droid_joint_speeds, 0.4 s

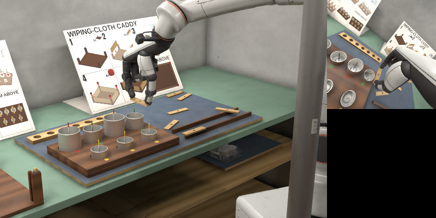R joints -40 -3 109 -30 45 17, 506 342 928, 1 0 -100, 93 37 1, 34, tips 21 29 177, 21 104 178, 9 63 92, -14 59 82, -31 59 74. Torso joints 322. Base. Camera -908 773 1413, 89 -32 -34, -34 -94 -1

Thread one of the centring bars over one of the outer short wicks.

[-0.55, -0.02, -0.07, -0.45, 0.34, 0.58, 0.86, 0.000, 0.000, 0.000, 0.000, 0.000, 0.000, 0.000, 0.000, 0.000, 0.000, 0.000, 0.000, 0.000, 0.000, 0.000, 0.000, 0.000, 0.000, 0.000]
